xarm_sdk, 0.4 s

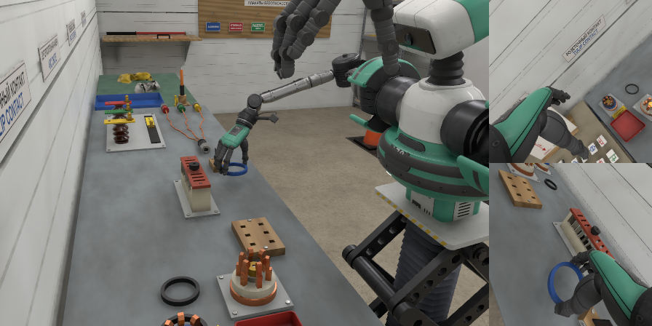R 360 -496 57, 1 0 -100, 86 52 1, 85, tips 15 -2 124, 21 98 125, 4 98 125, -13 93 122, -28 94 107. L 481 316 526, -1 -1 -100, -98 17 1, 96, tips 15 12 123, 21 -106 124, 4 -106 125, -13 -107 122, -28 -104 102. Base. Camera 700 700 591, -28 -88 -39, -96 29 2
right.set_servo_cartesian([359.9, -496.1, 57.0, 179.6, 0.4, 121.1])
right.set_gripper_position(756)
right.move_thumb(15.2, -2.0, 124.2)
right.move_index(20.8, 98.3, 125.1)
right.move_middle(3.5, 98.4, 125.2)
right.move_ring(-12.7, 93.0, 121.6)
right.move_little(-27.5, 94.1, 107.4)
left.set_servo_cartesian([480.8, 315.6, 525.9, 179.7, -0.4, -100.0])
left.set_gripper_position(850)
left.move_thumb(15.1, 12.0, 123.1)
left.move_index(21.1, -105.7, 124.2)
left.move_middle(4.0, -106.2, 125.3)
left.move_ring(-12.5, -106.9, 121.5)
left.move_little(-28.1, -104.4, 102.2)
base.move(0.0, 0.0, 0.0)

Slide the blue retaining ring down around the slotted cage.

right.set_servo_cartesian([372.5, -428.0, 126.3, 179.6, 0.3, 121.1])
right.set_gripper_position(623)
right.move_thumb(15.1, 13.9, 125.0)
right.move_index(20.8, 90.5, 126.3)
right.move_middle(3.6, 91.9, 125.2)
right.move_ring(-12.6, 91.5, 121.7)
right.move_little(-28.1, 94.9, 106.6)
left.set_servo_cartesian([480.4, 316.5, 525.8, 179.7, -0.5, -100.0])
base.move(-0.1, -0.1, 0.0)
